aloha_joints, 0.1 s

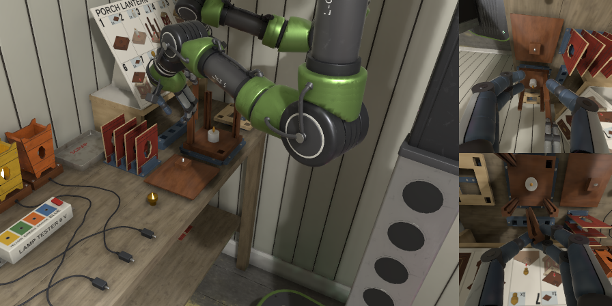R joints -22 13 89 -40 -99 -89, 554 -102 223, 9 5 -99, -27 96 3, 1, tips 0 -12 143, 12 14 147, -12 -1 142. L joints -13 -12 114 1 -58 -152, 457 87 216, 5 -34 -94, 99 14 0, 34, tips 0 26 145, 12 -25 146, -12 -26 147. Torso joints 843. Base. Camera -115 742 668, 44 -71 -55, -82 -56 6
[-0.227, -0.211, 1.996, 0.017, -1.014, -2.649, 0.27, 0.000, 0.026, 0.145, 0.012, -0.025, 0.146, -0.012, -0.026, 0.147, -0.383, 0.235, 1.559, -0.690, -1.735, -1.557, 0.01, 0.000, -0.012, 0.143, 0.012, 0.014, 0.147, -0.012, -0.001, 0.142, 0.843, 0.000, 0.000, 0.000]

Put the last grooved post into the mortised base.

[-0.229, -0.214, 1.999, 0.011, -1.012, -2.644, 0.27, 0.000, 0.026, 0.145, 0.012, -0.024, 0.146, -0.012, -0.026, 0.147, -0.438, 0.140, 1.706, -0.705, -1.697, -1.709, 0.00, 0.000, 0.004, 0.136, 0.012, -0.007, 0.137, -0.012, -0.005, 0.140, 0.843, 0.000, 0.000, 0.000]
